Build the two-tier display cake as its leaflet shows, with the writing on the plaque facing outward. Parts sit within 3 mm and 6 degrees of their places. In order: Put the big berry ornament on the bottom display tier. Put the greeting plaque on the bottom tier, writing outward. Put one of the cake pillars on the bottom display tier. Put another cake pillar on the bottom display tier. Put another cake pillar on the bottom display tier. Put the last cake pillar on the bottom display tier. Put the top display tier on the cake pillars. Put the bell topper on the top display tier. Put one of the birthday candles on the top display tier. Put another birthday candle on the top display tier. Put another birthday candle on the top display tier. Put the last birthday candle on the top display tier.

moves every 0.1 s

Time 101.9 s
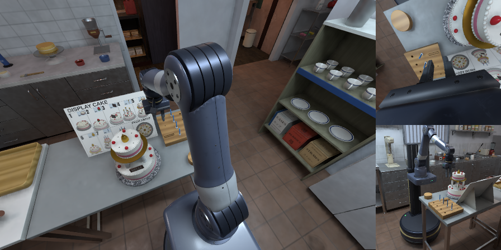C550 R466636374500600500408500460026e504535310

R535522526
R535523526
R531525524
R528530522
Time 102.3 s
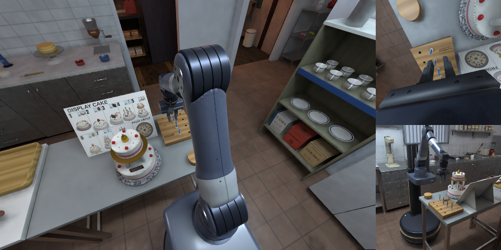C550 R480647386500600499408500460026e506540320

R522533516
R516533511
R509530507
R505525503
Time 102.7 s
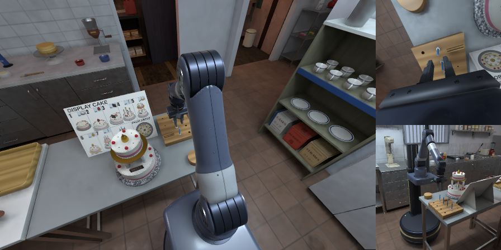C550 R486661390500600500408500460026e506546330

R502518501
R501512500
R501507499
R501503499
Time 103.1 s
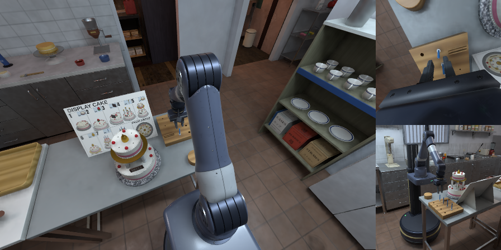C550 R486666391500600500408500460026e506548333

R501501499
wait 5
R500500499
hold
hold
R500499500
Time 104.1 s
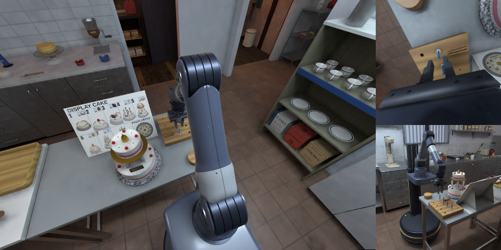C550 R486667391500600500408500460026e505549333

hold
R500501499
R500510499
R500520499
